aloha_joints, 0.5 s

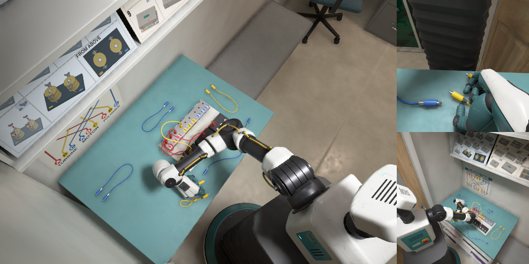R joints -13 51 94 89 -107 -76, 163 -395 -3, -53 -3 -85, -5 100 0, 13, tips 17 27 106, 17 67 107, 6 44 74, -10 40 66, -21 39 59. Torso joints 446. Base. Camera 390 -174 1272, -26 -31 -91, -84 55 5
[-0.227, 0.884, 1.648, 1.554, -1.862, -1.323, 0.14, 0.017, 0.027, 0.106, 0.017, 0.067, 0.107, 0.006, 0.044, 0.074, -0.010, 0.040, 0.066, -0.021, 0.039, 0.059, 0.446, 0.000, 0.000, 0.000]

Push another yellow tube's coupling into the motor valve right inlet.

[-0.243, 0.889, 1.652, 1.557, -1.851, -1.326, 0.15, 0.016, 0.027, 0.107, 0.017, 0.067, 0.108, 0.006, 0.044, 0.074, -0.010, 0.040, 0.066, -0.021, 0.040, 0.060, 0.446, 0.000, 0.000, 0.000]
